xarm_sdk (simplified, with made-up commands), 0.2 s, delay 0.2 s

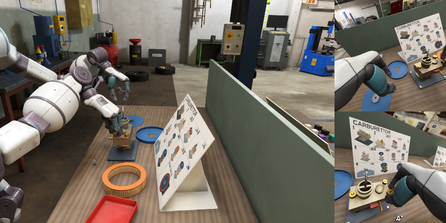R 693 -53 134, 15 14 -98, 77 -63 3, 10, tips 21 36 153, 23 80 155, 9 54 93. L 675 221 183, 3 -31 -95, -100 1 -4, 15, tips 21 -33 153, 23 -83 155, 9 -54 93. Base. Camera 867 -919 578, 5 93 -38, 100 -4 3
right.set_servo_cartesian([692.7, -53.3, 133.6, 178.4, -11.7, 51.0])
right.set_gripper_position(74)
right.move_thumb(21.2, 36.1, 153.3)
right.move_index(23.1, 79.6, 155.0)
right.move_middle(8.6, 54.3, 93.2)
left.set_servo_cartesian([674.6, 220.6, 183.1, -177.6, -17.8, -91.6])
left.set_gripper_position(110)
left.move_thumb(21.2, -32.8, 153.4)
left.move_index(23.0, -83.1, 155.0)
left.move_middle(8.7, -54.2, 93.2)
base.move(0.0, 0.0, 0.0)

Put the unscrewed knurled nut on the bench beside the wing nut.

right.set_servo_cartesian([690.5, -53.9, 133.2, 178.4, -11.7, 51.0])
right.set_gripper_position(75)
right.move_thumb(21.3, 35.8, 153.3)
right.move_index(23.2, 78.8, 154.5)
right.move_middle(8.5, 54.3, 93.2)
left.set_servo_cartesian([674.6, 221.3, 182.8, -177.6, -17.8, -91.5])
left.set_gripper_position(109)
left.move_thumb(21.5, -32.3, 153.0)
left.move_index(23.2, -83.4, 154.7)
left.move_middle(8.6, -54.4, 93.7)
base.move(0.1, 0.1, 0.0)
